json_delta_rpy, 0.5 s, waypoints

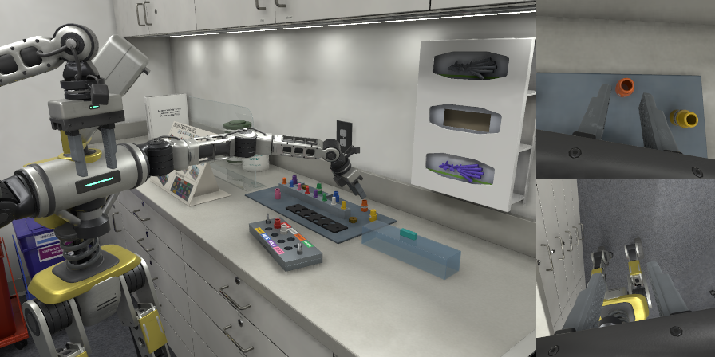R 369 -135 407, 0 0 -100, 0 -100 0, 47. L 409 792 79, 27 49 -83, 88 -48 0, 32. Base. Camera 1080 -510 610, -61 73 -31, 77 63 -4

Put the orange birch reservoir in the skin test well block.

{"right": {"position": {"x": 0.3, "y": -0.2, "z": -0.3}}, "left": {"position": {"x": 10.7, "y": 16.9, "z": -29.5}, "rotation": {"roll": 0.0, "pitch": 0.1, "yaw": 0.0}}}
